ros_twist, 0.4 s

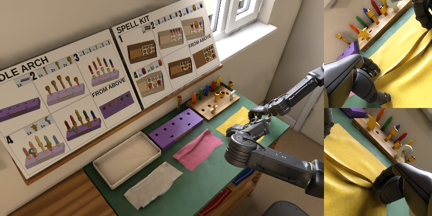R 519 -89 11, 1 0 -100, 100 0 1, 2, tips 14 36 101, 18 49 104, 3 51 104, -11 49 103, -24 51 92. L 505 74 13, 0 0 -100, -100 0 0, 51, tips 12 -8 105, 18 -71 105, 3 -71 106, -10 -71 102, -23 -73 92. Base. Camera 120 905 1091, 53 -45 -72, -65 -76 0

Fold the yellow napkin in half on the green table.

right_twist: {linear: {x: 0.000, y: 0.000, z: -0.001}, angular: {x: 0.00, y: 0.00, z: 0.00}}
right_gripper: {position: 0.008}
right_thumb: {thumb_x: 0.000, thumb_y: -0.011, thumb_z: 0.003}
right_index: {index_x: 0.000, index_y: 0.003, index_z: 0.001}
right_middle: {middle_x: 0.000, middle_y: 0.000, middle_z: 0.000}
right_ring: {ring_x: 0.000, ring_y: -0.004, ring_z: -0.002}
right_little: {little_x: 0.000, little_y: -0.004, little_z: 0.000}
left_twist: {linear: {x: 0.000, y: 0.000, z: -0.005}, angular: {x: 0.00, y: 0.00, z: 0.00}}
left_gripper: {position: 0.010}
left_thumb: {thumb_x: 0.008, thumb_y: -0.083, thumb_z: -0.021}
left_index: {index_x: -0.002, index_y: 0.046, index_z: -0.006}
left_middle: {middle_x: 0.000, middle_y: 0.026, middle_z: -0.005}
left_ring: {ring_x: 0.000, ring_y: 0.017, ring_z: 0.000}
left_little: {little_x: 0.000, little_y: 0.013, little_z: 0.000}
cmd_vel: {linear: {x: 0.000, y: 0.000}, angular: {z: 0.000}}
